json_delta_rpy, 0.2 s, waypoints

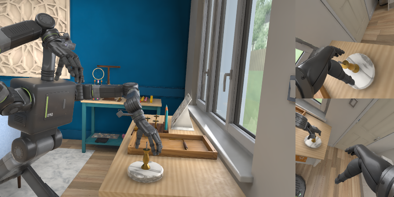R 356 -194 444, 0 -1 -100, 100 0 0, 96, tips 15 -12 123, 21 106 124, 4 106 125, -13 107 122, -28 104 102. L 591 49 121, 3 0 -100, -94 34 -3, 96, tips 15 12 123, 21 -105 125, 4 -107 125, -13 -107 121, -28 -103 103. Base. Camera 939 -850 499, -36 92 -14, 93 37 5

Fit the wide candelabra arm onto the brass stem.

{"right": {"position": {"x": 0.0, "y": 0.5, "z": 0.2}, "rotation": {"roll": 0.0, "pitch": 0.1, "yaw": 0.1}}, "left": {"position": {"x": 0.3, "y": 0.2, "z": 23.9}, "rotation": {"roll": -0.1, "pitch": 0.0, "yaw": 0.0}, "thumb": {"thumb_x": 0.0, "thumb_y": 0.1, "thumb_z": 0.1}, "index": {"index_x": -0.1, "index_y": -1.5, "index_z": 0.3}, "middle": {"middle_x": -0.1, "middle_y": -0.2, "middle_z": 0.0}, "ring": {"ring_x": 0.0, "ring_y": -0.2, "ring_z": -0.1}, "little": {"little_x": 0.1, "little_y": -0.7, "little_z": -0.3}}, "base": {"forward": -0.3, "left": 0.0, "turn_left": 0.0}}
